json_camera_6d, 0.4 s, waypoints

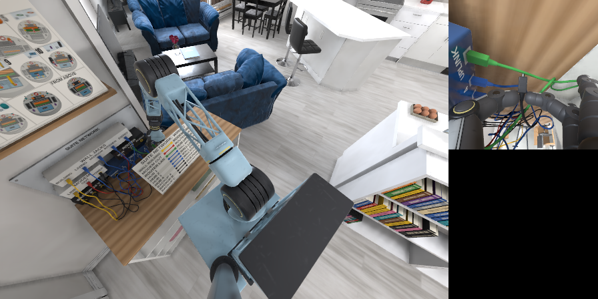R -485 18 1067, -17 86 49, 95 27 -15, 7, tips 0 -18 158, 30 102 174, 0 13 160, -30 95 176. Base. Camera 1808, 0 -54 -84
{"arm": {"position": [-0.485, 0.018, 1.067], "rotation": [0.266, -0.440, 0.858, 0.949, 0.275, -0.153], "gripper": 0.007, "thumb": [0.000, -0.018, 0.158], "index": [0.030, 0.102, 0.174], "middle": [0.000, 0.013, 0.160], "ring": [-0.030, 0.095, 0.176]}, "base": [0.000, 0.000, 0.000]}

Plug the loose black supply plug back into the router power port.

{"arm": {"position": [-0.484, 0.002, 1.045], "rotation": [0.125, -0.582, 0.803, 0.983, 0.184, -0.020], "gripper": 0.000, "thumb": [0.000, -0.008, 0.152], "index": [0.030, 0.098, 0.175], "middle": [0.000, -0.002, 0.151], "ring": [-0.030, 0.095, 0.176]}, "base": [0.000, 0.000, 0.000]}
